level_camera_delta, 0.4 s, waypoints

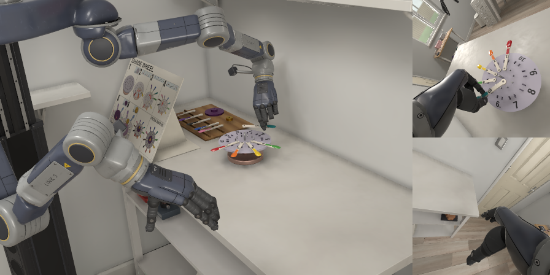R -81 487 724, 8 99 10, 100 -9 4, 96, tips 15 -12 123, 21 106 124, 4 106 125, -13 107 122, -28 104 102. L 148 590 1400, 15 99 0, 21 -3 98, 0, tips 15 -36 124, 16 -57 126, 7 -43 68, -10 -40 60, -20 -38 56. Base. Camera 1496, -3 41 91, 100 7 0

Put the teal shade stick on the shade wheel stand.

R500500500500500500500 L529510484497479499500t501493498i501507498m500500500r500500500l501500500 B500500500
